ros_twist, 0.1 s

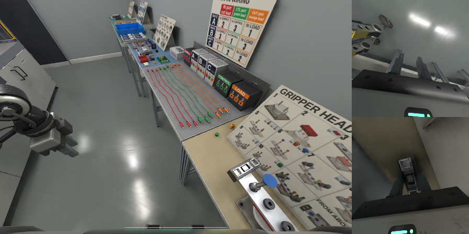R 299 -591 879, -4 -1 -100, -16 99 0, 36. L 301 350 990, 1 0 -100, 84 54 0, 34. Base. Head 0 49. Camera 118 0 1360, 66 0 -75, 0 -100 0

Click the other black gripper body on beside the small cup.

right_twist: {linear: {x: -0.002, y: 0.001, z: 0.094}, angular: {x: 0.00, y: 0.00, z: 0.00}}
right_gripper: {position: 0.000}
left_twist: {linear: {x: 0.000, y: 0.000, z: 0.000}, angular: {x: 0.00, y: 0.00, z: 0.00}}
left_gripper: {position: 0.034}
cmd_vel: {linear: {x: 0.000, y: 0.000}, angular: {z: 0.00}}
head: {pan: 0.00, tilt: 0.00}
